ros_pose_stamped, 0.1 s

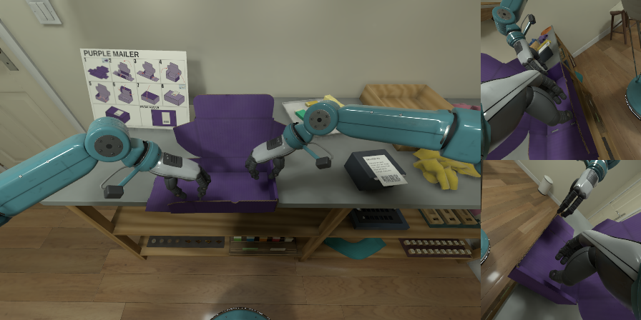R 484 -67 905, 1 1 -100, 7 100 1, 25, tips 15 27 124, 21 67 125, 4 67 125. L 417 125 917, -3 -4 -100, -22 97 -3, 27, tips 15 -26 124, 21 -68 125, 4 -68 125. Base. Head 0 49. Camera 151 0 1347, 66 0 -75, 0 -100 0
right_pose: {position: {x: 0.4836, y: -0.0666, z: 0.9054}, orientation: {x: 0.035, y: 0.999, z: 0.006, w: 0.004}}
right_gripper: {position: 0.0249}
right_thumb: {thumb_x: 0.0149, thumb_y: 0.0270, thumb_z: 0.1240}
right_index: {index_x: 0.0207, index_y: 0.0669, index_z: 0.1249}
right_middle: {middle_x: 0.0040, middle_y: 0.0668, middle_z: 0.1250}
left_pose: {position: {x: 0.4172, y: 0.1246, z: 0.9165}, orientation: {x: 0.111, y: -0.994, z: 0.018, w: 0.015}}
left_gripper: {position: 0.0269}
left_thumb: {thumb_x: 0.0147, thumb_y: -0.0260, thumb_z: 0.1242}
left_index: {index_x: 0.0214, index_y: -0.0678, index_z: 0.1251}
left_middle: {middle_x: 0.0041, middle_y: -0.0678, middle_z: 0.1251}
base: {forward: 0.0000, left: 0.0000, turn_left: 0.000}
head: {pan: 0.000, tilt: 0.849}

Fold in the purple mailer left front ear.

right_pose: {position: {x: 0.4887, y: -0.0562, z: 0.8984}, orientation: {x: 0.040, y: 0.999, z: 0.005, w: 0.003}}
right_gripper: {position: 0.0326}
right_thumb: {thumb_x: 0.0149, thumb_y: 0.0228, thumb_z: 0.1240}
right_index: {index_x: 0.0207, index_y: 0.0708, index_z: 0.1249}
right_middle: {middle_x: 0.0040, middle_y: 0.0707, middle_z: 0.1250}
left_pose: {position: {x: 0.3934, y: 0.1667, z: 0.8991}, orientation: {x: 0.122, y: -0.992, z: 0.020, w: 0.025}}
left_gripper: {position: 0.0364}
left_thumb: {thumb_x: 0.0147, thumb_y: -0.0217, thumb_z: 0.1242}
left_index: {index_x: 0.0214, index_y: -0.0721, index_z: 0.1251}
left_middle: {middle_x: 0.0041, middle_y: -0.0721, middle_z: 0.1251}
base: {forward: 0.0000, left: -0.0001, turn_left: 0.000}
